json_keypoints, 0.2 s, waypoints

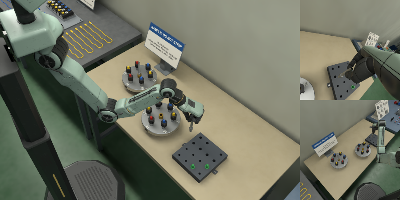R 576 -366 1094, 1 -1 -100, 77 -64 2, 0, tips 20 43 148, 22 69 149, 8 53 76, -13 51 68. Base. Camera -92 -1063 2328, 34 56 -75, 85 -52 0
{"arm": {"points": [574.9, -364.7, 1213.6, 568.7, -360.0, 1093.4, 584.1, -372.9, 1093.8], "thumb": [19.7, 42.9, 148.0], "index": [22.1, 69.4, 149.5], "middle": [8.2, 53.3, 75.9], "ring": [-13.4, 50.7, 67.8]}, "base": [0.0, 0.0, 0.000]}

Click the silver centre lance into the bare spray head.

{"arm": {"points": [556.3, -314.5, 1214.5, 548.6, -307.7, 1094.5, 564.4, -320.8, 1094.5], "thumb": [20.6, 53.4, 144.4], "index": [23.6, 59.0, 145.8], "middle": [8.2, 53.3, 75.8], "ring": [-13.4, 50.0, 68.4]}, "base": [0.0, 0.0, 0.001]}
